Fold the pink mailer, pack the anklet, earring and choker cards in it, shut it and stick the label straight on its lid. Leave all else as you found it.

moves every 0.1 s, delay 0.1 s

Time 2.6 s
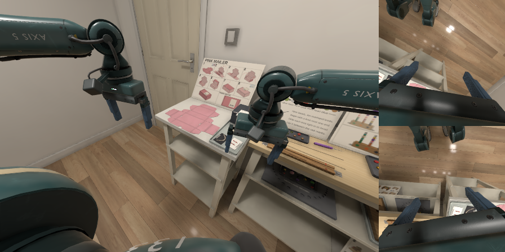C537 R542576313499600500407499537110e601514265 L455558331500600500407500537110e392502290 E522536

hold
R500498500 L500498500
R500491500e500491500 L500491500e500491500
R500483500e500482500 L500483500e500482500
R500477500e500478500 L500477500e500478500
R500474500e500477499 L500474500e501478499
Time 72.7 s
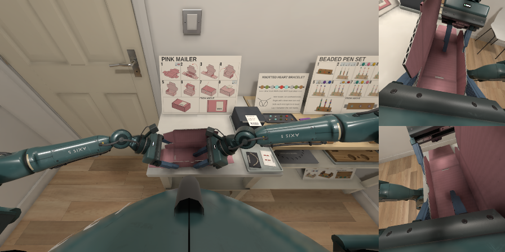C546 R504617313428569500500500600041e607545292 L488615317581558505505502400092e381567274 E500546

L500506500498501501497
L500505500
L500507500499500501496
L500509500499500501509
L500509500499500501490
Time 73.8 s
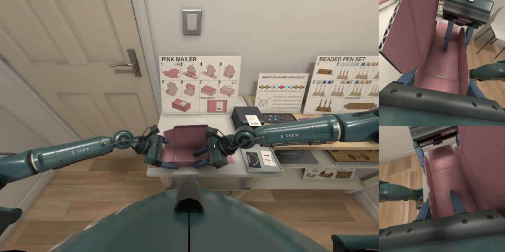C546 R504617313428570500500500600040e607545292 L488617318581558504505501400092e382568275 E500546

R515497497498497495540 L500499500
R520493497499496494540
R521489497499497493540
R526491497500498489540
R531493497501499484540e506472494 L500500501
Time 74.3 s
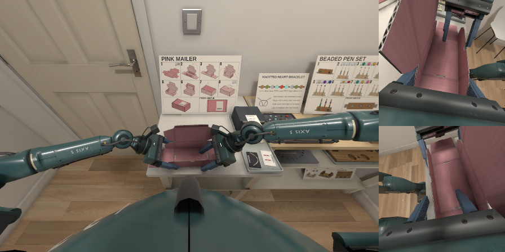C547 R511614311434575496496502600071e611541288 L488617317581559504505501400092e382568275 E500546

R535495498501500482500 L498500505500501500500
R536496500500500483500 L495500509500502500500
R533499504500500485500 L494500511500503500500
R527500509500500487500 L495500512
R512501519500501492500 L495500512500502500500
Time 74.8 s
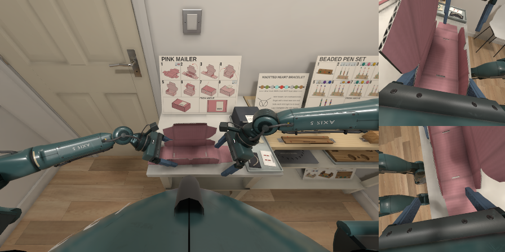C547 R529611311459591496496502600110e614530284 L486617320581559502502501400092e383568275 E500546

R499502526500502497500 L495500511500502500500
R493502529500503499500e484499516 L497501507
R493501528500503500500e484499515 L499502502
R495500518
hold
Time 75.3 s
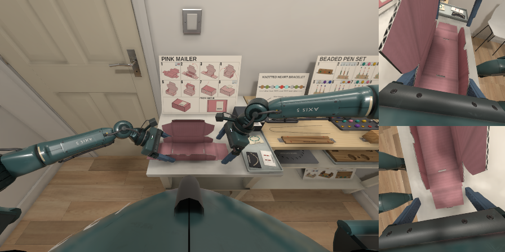C547 R530612324465594497500503600110e608529290 L485617325581559500499501400092e384569277 E500546

hold
hold
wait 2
L499501499
hold
hold
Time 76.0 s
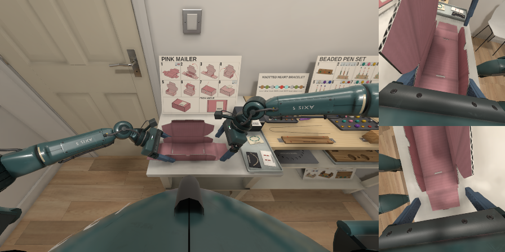C547 R530612325465594498500502600110e608529291 L484618325581559500499501400092e384569276 E500546

hold
R486503500500500507500
R475505501500500514460
R482504501500500511460
R494501501500501504460
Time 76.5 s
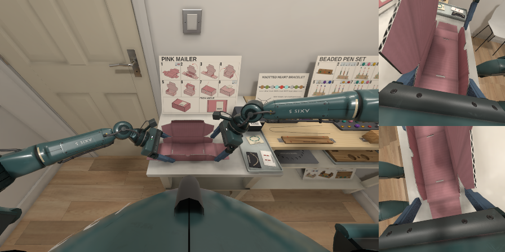C547 R523613326454589498499502600103e608533291 L484618324581559500499501400092e384569276 E500546

R499500500500501501460
R500500500500500500462
hold
hold
hold
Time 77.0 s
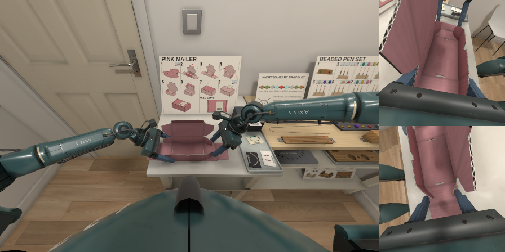C547 R523613326452588498500502600059e608534291 L484618324581559500500501400092e384569276 E500546

hold
hold
R499500500500500501490
R492501499500500506490
R485501499500500512490
R481500500500500516495
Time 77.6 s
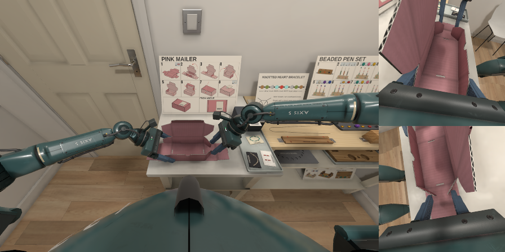C547 R522613326449586498500502600042e608535291 L484618324581559500499501400092e384569276 E500546

R480499500500500516500
R479499500500501516500
R480500500500501515527
R487500500500500509500
hold
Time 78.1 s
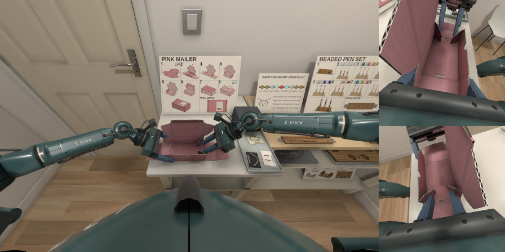C547 R511613326427568498500502600038e610547288 L484618325581559500500501400092e384569276 E500546

L502500500500501499500
hold
hold
R501501499500499498490
R510500499503496494490
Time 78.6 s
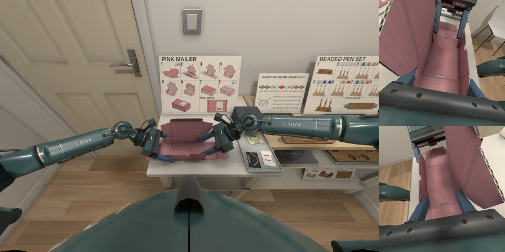C547 R510612326425566499500502600063e610549288 L484618325581558500500501400092e384569276 E500546

R520498500507492489490
R523495501509489488490
R521496500509488488460
R517498500508488489460e499484502
R512499499508487491465
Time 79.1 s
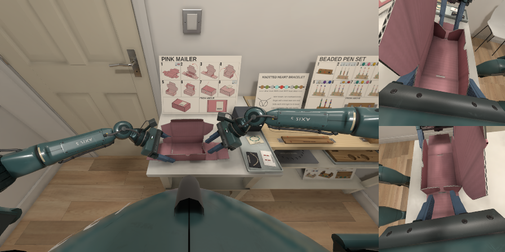C547 R519611326437578498485491598035e612542287 L484618325581558500499501400092e384569276 E500546

R509499499508486491500
R508500499508486491500
R508500500508486492500
R509499500507486492500
R509499499507486491500
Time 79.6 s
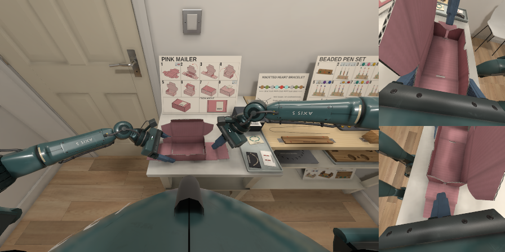C547 R524611325452588497458481589000e610537289 L484618324581558500499501400092e384569276 E500546

R509500499508486491500
R509500499508485492500
R508500499507485492500
R509500500506485492500
R511502499505485493500
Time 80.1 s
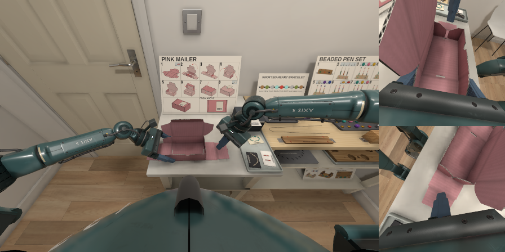C547 R529611325467595499433478571000e609533290 L484618324581558500499501400092e384569276 E500546

R512503499504484493500e497495502
R512503499503483493500e497494502
R512503500503483493500e497496502
R512504500503484494500e498496501
R512503500502484494500e498497501 Le500496502
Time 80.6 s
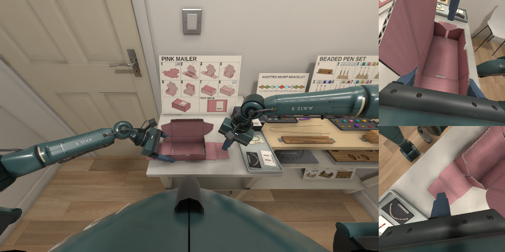C547 R536612324481598498412484545000e608531291 L484617324581558500499501400092e384569276 E500546

R512503500502483493500
R513503500503483493500
R513503501503484493500
R513503501503484493500
R511504501503485494500
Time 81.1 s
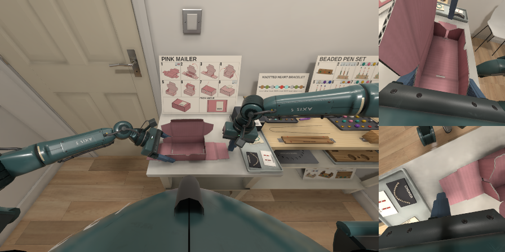C547 R543614324494600499401494515000e607530291 L484618324581558500499501400092e384568277 E500546

R507506500502490496500
R502510500
R500512500
R500512500
R500507500
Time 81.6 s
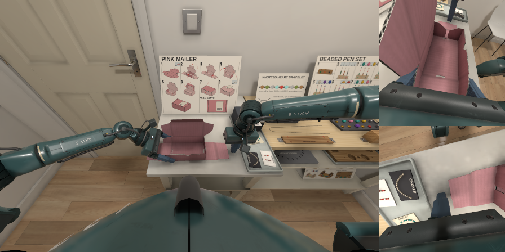C547 R546618325500600502400500500000e606531292 L484618324581558500499501400092e384568277 E500546

hold
hold
R497504500500499501500
R495504500500498501500
R491504500
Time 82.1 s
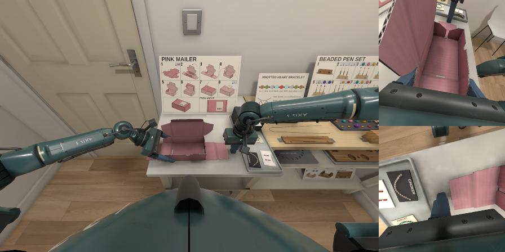C546 R545619325500600502400500499000e606531293 L484618325581558500499501400092e384568277 E500546

R489504500
R491503500
R496502499
R495496499502500503500
R496490500504500505500
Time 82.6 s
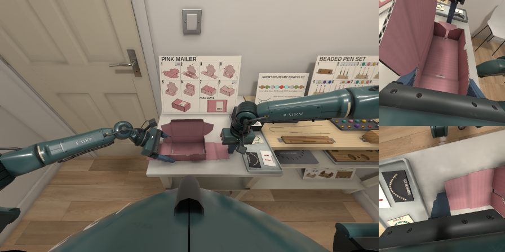C547 R543619325499600502400499498000e604532294 L484617324581558499499501400092e384568277 E500546

R495485500505501510500e515495486
R494486500506502514500
R492489500507502516500
R490492500506501516500
R488497500505501515500
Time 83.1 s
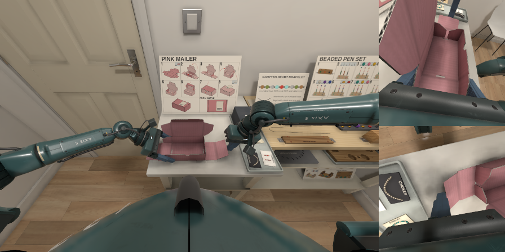C547 R540612325478597513403478499000e613531286 L484617325581558499499501400092e384568277 E500546

R487502499505502512500
R486506499504502509500 L501500500500500500500
R486507500504501505500
R486508500504501502500
R486507500504502501500
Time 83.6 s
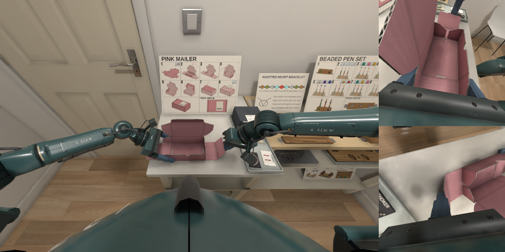C547 R533614325463590522408462499000e617536282 L484617325581559499499500400092e384568277 E500546

R490505499
hold
L503501499
hold
hold
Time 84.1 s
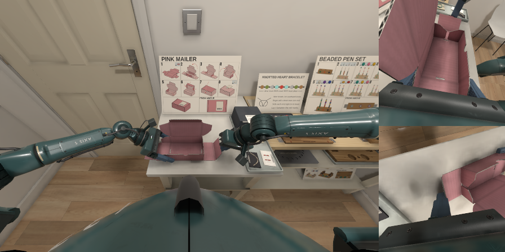C547 R530614325463589525408461499000e615537284 L484617325581559500499501400092e383568277 E500546

hold
R497504499500500502500
R492502499500500507500
R487499499499501514534
R491500499499501517500e511507487
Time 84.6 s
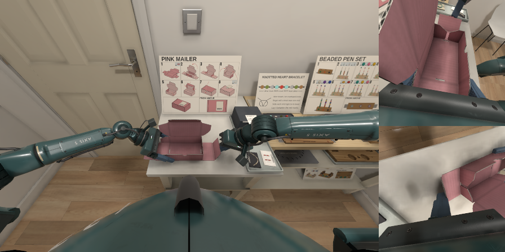C547 R528614324457587525411455500000e616538283 L484617325581559500499500400092e383568277 E500546

R498500500500501518500e512505484
R498498501501501515500
R492495501501501512500
R487493500500500507500
R486493500
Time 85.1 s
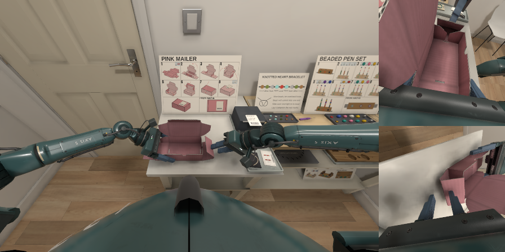C547 R525613324436572526426433501034e620541277 L484617325581558500499500400092e384568277 E500546

R484493500
R484494500
R485495500
R485495501
R483498500
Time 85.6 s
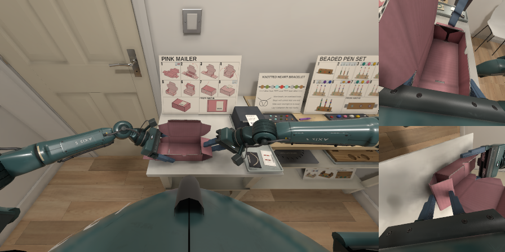C547 R517609324435571526426432501034e617542281 L484617324581558499499500400092e384568277 E500546

R484500500
R491501500
R497500500
hold
hold
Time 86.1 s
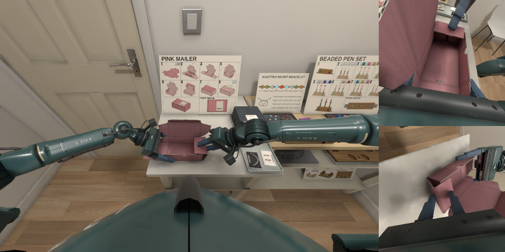C547 R512608324435571526426432501035e614543285 L484617324581558499499500400092e384568277 E500546

R496501500500501498496
R493501499500502494500
R493503499500501489500
R496505500500500485497
R499507500500499482500
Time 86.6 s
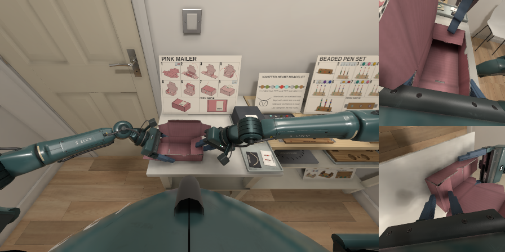C547 R509609324444579527419442502029e610543289 L484617324581558499499500400092e384568277 E500546

R499508500500499481497e472487523
R499509501500500482500e470488521
R500509501500500482497e469489520
R501509500499500482500
R500509501499500482490
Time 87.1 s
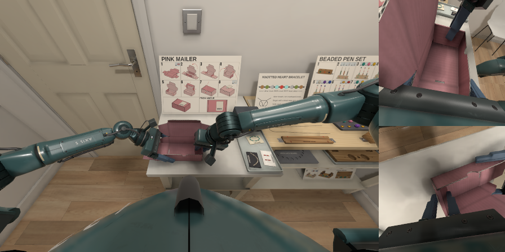C547 R509613324474593526404473502023e596537300 L484618324581558499499500400092e384568277 E500546

R500508500500499482490
R499507500500499483490
R503506500500500487500
R507504500500500492500
R505503500499499496500
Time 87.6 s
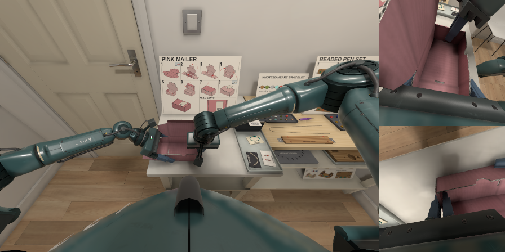C547 R511615324502597526400502501007e579533307 L484618325581558500499500400092e384568277 E500546

R504504500
R502506500500500499497
R502509500
R502512500
R503515500
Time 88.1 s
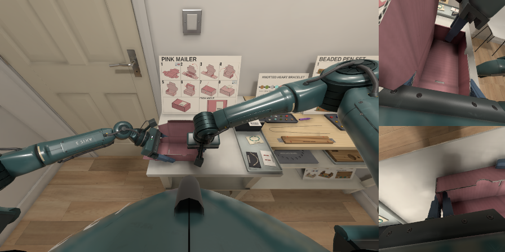C546 R511615324503596526400502501006e579533308 L484618325581558500499500400092e384568277 E500546

hold
R503514500498500498505
hold
hold
R502507499
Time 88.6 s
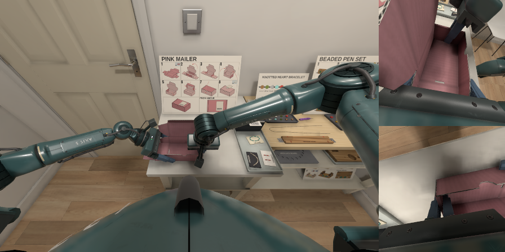C547 R511617324502597526400502500007e579534308 L484618325581558500499500400092e384568277 E500546

hold
hold
L491498501500501502510
L482496501500501504500
L478494501500500505500
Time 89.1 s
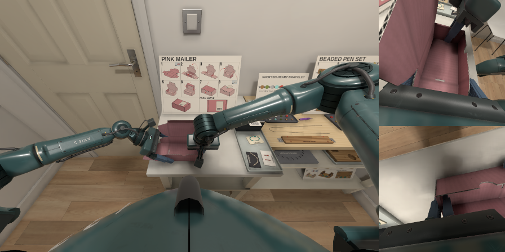C547 R511617324503597526400503501007e579534308 L482617325580559499499500400101e383568277 E500546

L478495501500500505500
L477494501500501506500
L478494501500501507500
L487496501
hold
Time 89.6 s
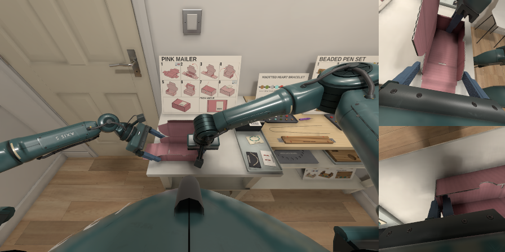C546 R511617324503597526400503501007e579534308 L470614325574568499498500400102e378562273 E500546

hold
L500501500500500500460
L500501500500500500460
L500500501500500500460
L500500501500500500460
hold
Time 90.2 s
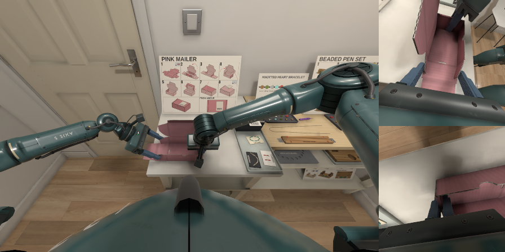C547 R511617324503597526400503501007e579534308 L470614325573568499498500400079e378561273 E500546

hold
hold
hold
hold
hold
L502500500500500500490
